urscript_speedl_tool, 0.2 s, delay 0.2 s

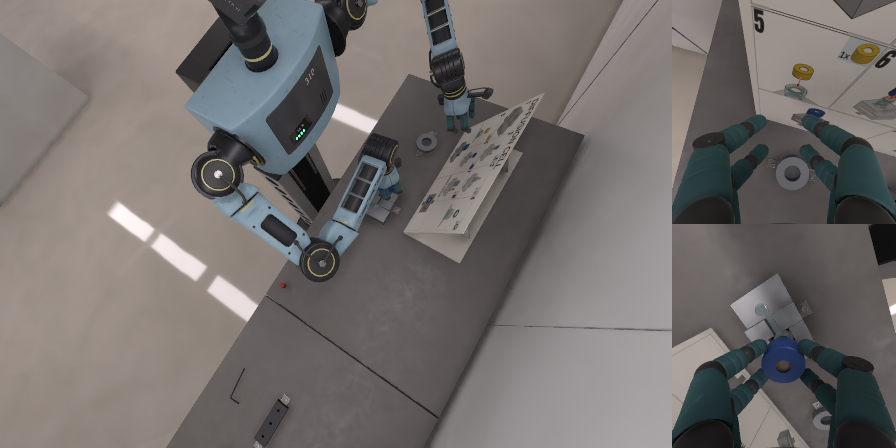R -23 897 398, 0 100 0, -46 0 89, 31, tips 19 -25 130, 19 22 130, -19 25 131, -19 -25 131. L 221 870 577, 32 94 -11, -31 0 -95, 36, tips 19 26 131, 19 -26 131, -19 -25 131, -19 26 131. Base. Camera 995, -18 94 30, 98 19 0

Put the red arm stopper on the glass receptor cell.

speedl(in_tool([-0.001, -0.002, -0.003, 0.00, 0.00, 0.00]), a=5) # right
rq_move(178) # right
set_thumb([0.000, -0.006, 0.001]) # right
set_index([0.000, 0.000, 0.000]) # right
set_middle([0.000, 0.000, 0.000]) # right
set_ring([0.000, 0.000, 0.000]) # right
speedl(in_tool([0.000, 0.000, 0.000, 0.00, 0.00, 0.00]), a=5) # left
rq_move(173) # left
set_thumb([0.000, 0.000, 0.000]) # left
set_index([0.000, 0.000, 0.000]) # left
set_middle([0.000, 0.000, 0.000]) # left
set_ring([0.000, 0.000, 0.000]) # left
set_base([0.000, 0.000, 0.00])
